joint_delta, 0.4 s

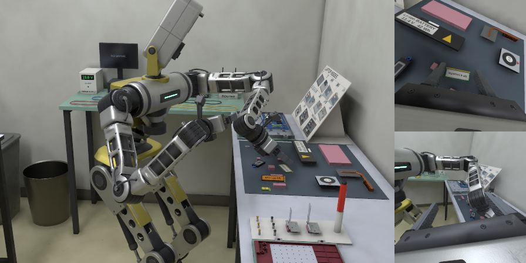R joints 34 24 -6 110 -62 88 -62, 367 -81 1009, -22 97 -8, 90 23 36, 110. L joints 98 16 -110 97 -124 103 128, 520 139 846, 52 57 -64, 74 -67 0, 67. Torso joints 282. Base. Camera 1055 -1197 1415, -54 78 -32, 82 57 2

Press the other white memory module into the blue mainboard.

L494494499493497500502500 B500500500
